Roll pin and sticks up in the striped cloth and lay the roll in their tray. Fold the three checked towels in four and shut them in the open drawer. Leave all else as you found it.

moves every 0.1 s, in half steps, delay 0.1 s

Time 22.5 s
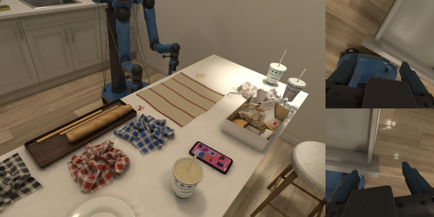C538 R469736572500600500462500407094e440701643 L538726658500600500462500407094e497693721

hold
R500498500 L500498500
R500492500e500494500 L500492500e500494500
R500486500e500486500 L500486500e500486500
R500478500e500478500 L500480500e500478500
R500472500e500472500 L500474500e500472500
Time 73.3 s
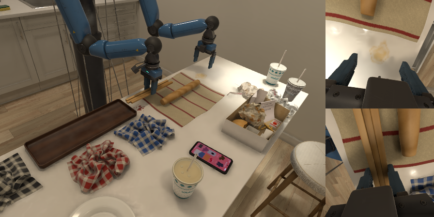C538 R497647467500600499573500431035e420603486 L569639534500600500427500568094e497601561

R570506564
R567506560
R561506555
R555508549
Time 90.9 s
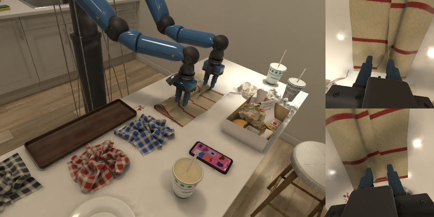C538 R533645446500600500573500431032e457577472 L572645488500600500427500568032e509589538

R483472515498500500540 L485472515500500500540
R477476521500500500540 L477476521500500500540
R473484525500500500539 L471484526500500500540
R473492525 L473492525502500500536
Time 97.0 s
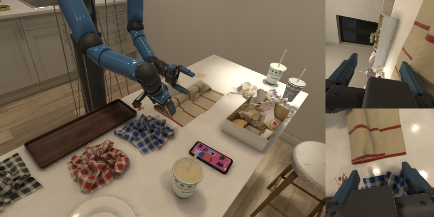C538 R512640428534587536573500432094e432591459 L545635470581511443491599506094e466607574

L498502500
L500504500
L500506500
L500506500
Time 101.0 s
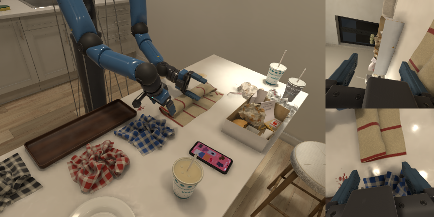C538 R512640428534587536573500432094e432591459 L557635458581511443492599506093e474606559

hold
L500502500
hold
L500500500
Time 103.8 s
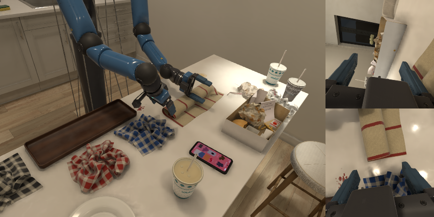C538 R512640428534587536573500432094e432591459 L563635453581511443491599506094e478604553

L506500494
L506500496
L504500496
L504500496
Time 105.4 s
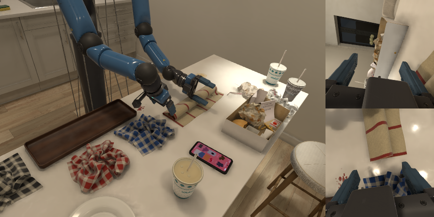C538 R512640428534587536573500432094e432591459 L566636450581511443491599506093e480603549

hold
hold
hold
hold
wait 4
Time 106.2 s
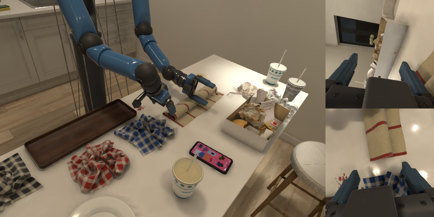C538 R512640428534587536573500432094e432591459 L566636450581511443491599506093e480603549

hold
hold
hold
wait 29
L500492500
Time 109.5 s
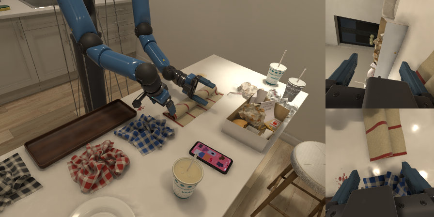C538 R512640428534587536573500432094e432591459 L566636450581511443491599506093e480603549

L500484502
L496480506
L489482511
L477488521
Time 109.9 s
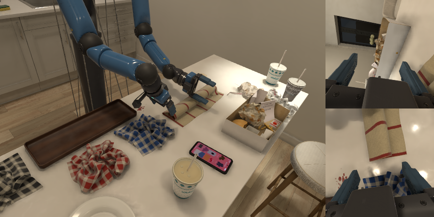C538 R512640428534587536573500432094e432591459 L565633451581511443491599506094e479604551

L468492530
L462498536
L464500534
L477506523
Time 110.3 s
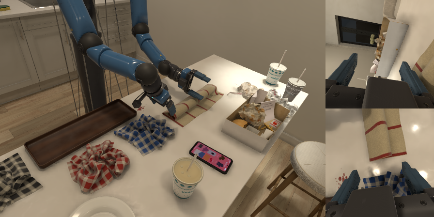C538 R512640428534587536573500432094e432591459 L558632457581511443491599506094e473606560

L489512511
hold
hold
hold
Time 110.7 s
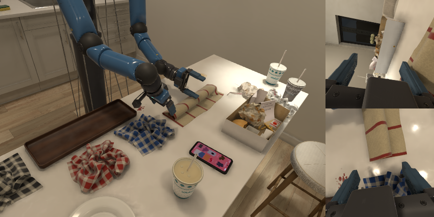C538 R512640428534587536573500432094e432591459 L556633460581510443491599506094e472606562

hold
hold
L500502502
L500506502
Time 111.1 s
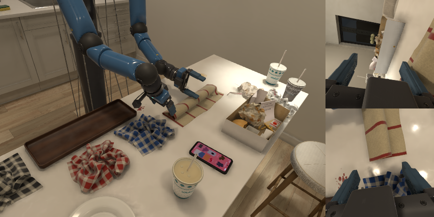C538 R512640428534587536573500432094e432591459 L556633460581510443491599506094e472606561

L500506500
L500506500
L500506500
L500508500
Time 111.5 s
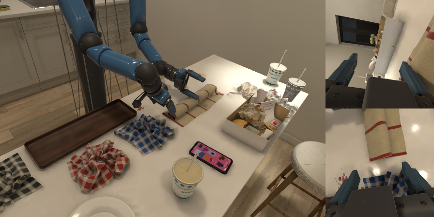C538 R512640428534587536573500432094e432591459 L556635460581510443492599506093e472606561

L500500500
hold
L500500500
hold
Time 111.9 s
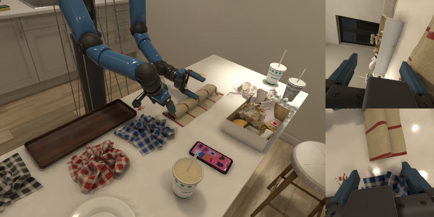C538 R512640428534587536573500432094e432591459 L556634460581510443492599506094e472606561

hold
hold
hold
L500502500
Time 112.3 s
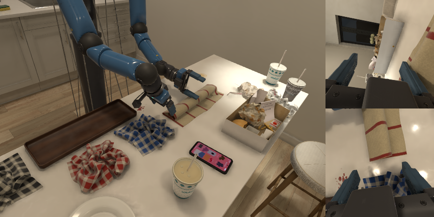C538 R512640428534587536573500432094e432591459 L556634460581510443492599506094e472606561

hold
L500504500
hold
L502502498
L504502496
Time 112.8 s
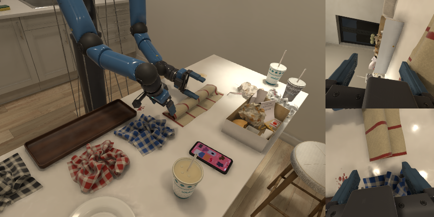C538 R512640428534587536573500432094e432591459 L556635460581510443492599506093e472606561

L506504496
L506504494
L506502494
L506502496
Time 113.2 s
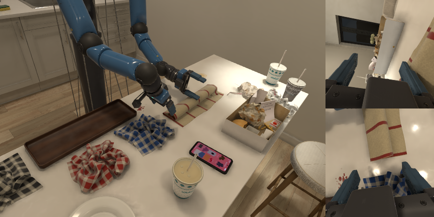C538 R512640428534587536573500432094e432591459 L557635458581510443492599506093e473606559

L506504496
L506504494
L506502494
L506504496
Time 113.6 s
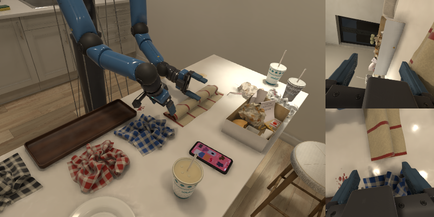C538 R512640428534587536573500432094e432591459 L558635457581510443492599506093e474606558

L506504496
L506504494
L506504494
L506502496
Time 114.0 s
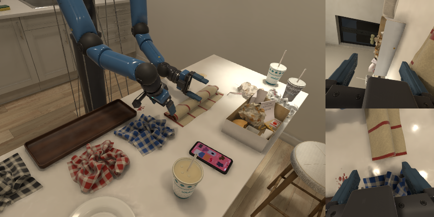C538 R512640428534587536573500432094e432591459 L559635456581510443492599506093e475605556

L506504496
L506504496
L506502496
L506502494
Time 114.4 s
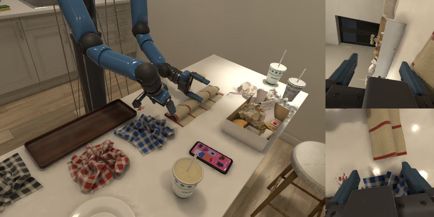C538 R512640428534587536573500432094e432591459 L560635455581510443492599506093e476605555

L508504494
L508504494
L506502496
L506502496
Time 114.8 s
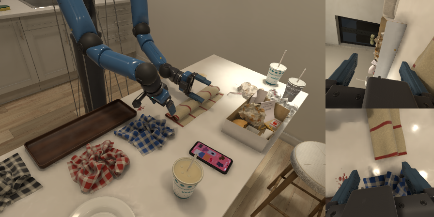C538 R512640428534587536573500432094e432591459 L562635454581510443492599506093e477604554

L506502496
L506504494
L506502494
L506502496
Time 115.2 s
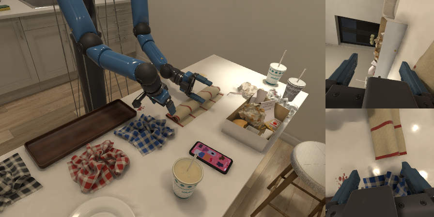C538 R512640428534587536573500432094e432591459 L563635453581510443492599506093e478604552

L506502496
L506502494
L506504494
L506504496
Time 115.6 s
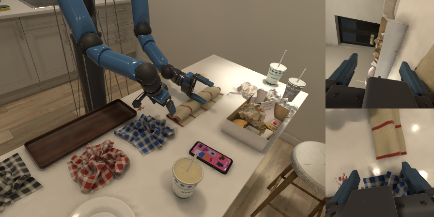C538 R512640428534587536573500432094e432591459 L564635451581510443492599506093e479603551

L506502496
L506502494
L506504494
L506504496
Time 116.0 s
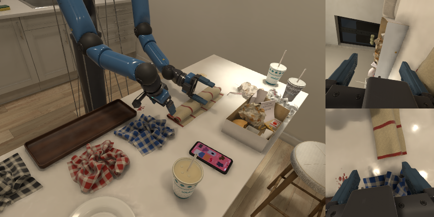C538 R512640428534587536573500432094e432591459 L565635450581510443492599506093e480603549

L504502496
L504502496
hold
L502502498
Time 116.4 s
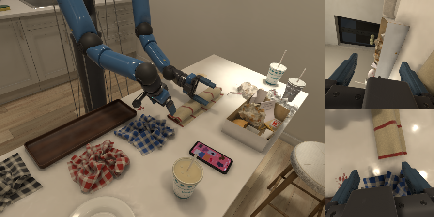C538 R512640428534587536573500432094e432591459 L566635449581510443492599506093e481603548

hold
hold
hold
hold
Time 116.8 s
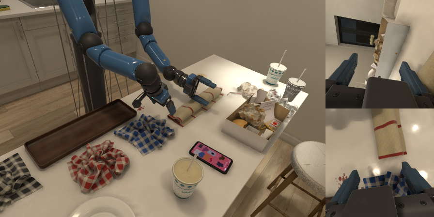C538 R512640428534587536573500432094e432591459 L567635449581510443492599506093e481602548

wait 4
L502502498
L504502496
L506502496
L506502496
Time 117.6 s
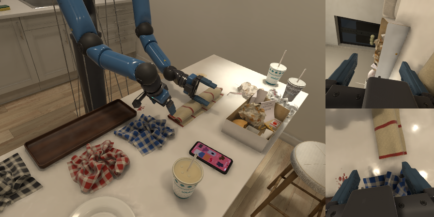C538 R512640428534587536573500432094e432591459 L567635448581510442492599506093e481602547

L506502496
L506502496
L506502496
L506502496
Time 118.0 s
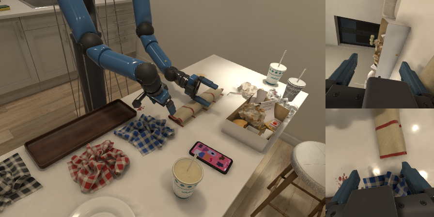C538 R512640428534587536573500432094e432591459 L569635447581510442492599506093e482601545

L506502496
L506502496
L506502496
L506502496
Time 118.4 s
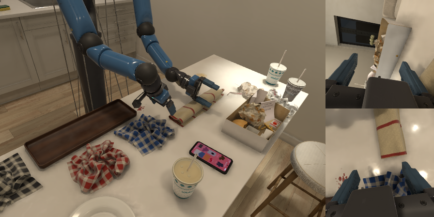C538 R512640428534587536573500432094e432591459 L570635446581510443492599506093e484601544

L506502494
L506502494
L506502496
L506502496
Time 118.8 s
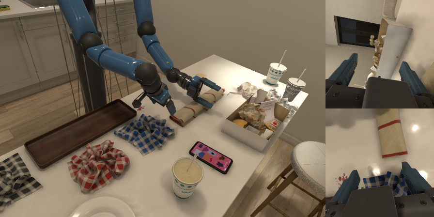C538 R512640428534587536573500432094e432591459 L571635445581510443492599506093e485600542

L504502496
L504502496
L506502496
L506502496
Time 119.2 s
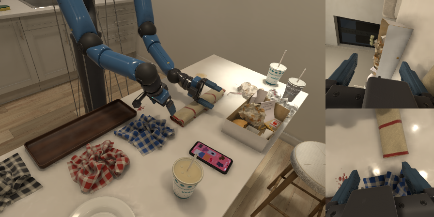C538 R512640428534587536573500432094e432591459 L572635444581510443492599506093e486599541

L506502496
L506502494
L506502494
L506502496
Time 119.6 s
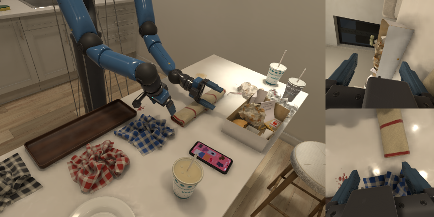C538 R512640428534587536573500432094e432591459 L574636443581511443492599506093e487598539

L504502496
L504502496
L506502496
L506502496
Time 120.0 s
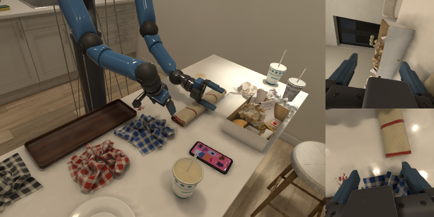C538 R512640428534587536573500432094e432591459 L575636442581511443491599506093e488597537

L506502496
L506502496
L506502496
L504502496
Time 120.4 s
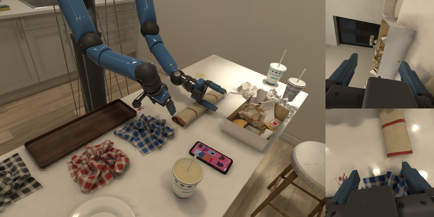C538 R512640428534587536573500432094e432591459 L576636440581511443491599506093e490596535

L502502498
hold
L500502500
hold
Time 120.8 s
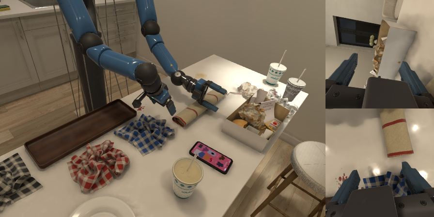C538 R512640428534587536573500432094e432591459 L576636440581511443491599506093e490595535

hold
R502496502498500502500 L500490502
R506492506 L500480502500498500500
R511488509494500502500 L500472502502498504500
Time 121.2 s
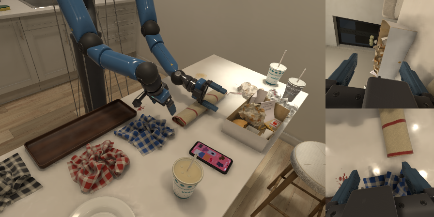C538 R513639428533587536573500432094e433591459 L576634440581511443491599507094e489596536

R513484511492500504500 L500470502504500508500
R513486511492500504500 L500478508509502512500
R512490507490500503500 L503486512511502513500
R512492505490502503500 L503490514511502515500
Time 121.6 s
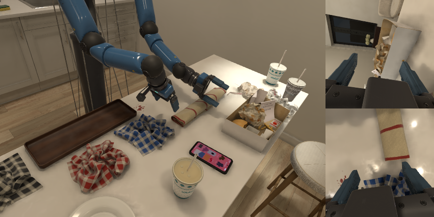C538 R516636430531590530573497432094e435591461 L577629442580521443483598513094e487598540

R514492507490502503500 L503492518513502517500
R518490507490500503500 L505494524515504519500
R521488509488500505500 L506496532517504521500
R525488511486502505500 L506496538519504523500
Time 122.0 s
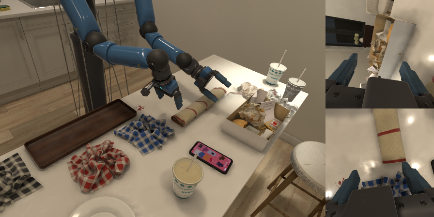C538 R520635432529593522573494432094e437590463 L578628447574539445469592524094e487600544

R529488510486502505500 L506496542519506527500
R531490510486500505500 L504498542519506527500
R531494512486500503500 L504500540521504527500
R531496512484500503500 L502502536521504527500
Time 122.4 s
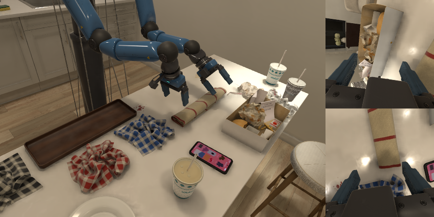C538 R526632434526596512572489432094e442588466 L579628456562561450453580538094e490600545

R531498510484502505500 L500502532521504525500
R533498512486502505500 L500504528521504525500
R535498514488502505500 L497506524521504525500
R537500514488502505500 L497510524523502525500
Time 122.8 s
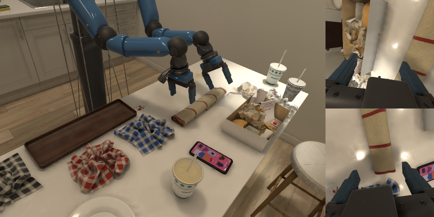C538 R533632437522598501572484433094e448585469 L578629462547578459441562552094e496597542

R541500514488502505500 L495510522523502525500
R541502514490502505500 L495510522521502525500
R541502514488502505500 L495510522521502525500
R543502516488502505500 L493512520523502527500
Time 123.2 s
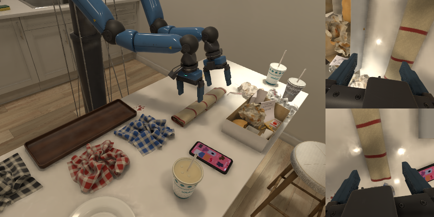C538 R541633440519598494572482433094e454580470 L577631467533590471433543560094e501593539

R543502516490502505500 L493512516521502525500
R535502512492502504500 L495510512517502519500
R523502509494502502500 L496508508511502511500
R510500503496500500500 L496504504504502506500
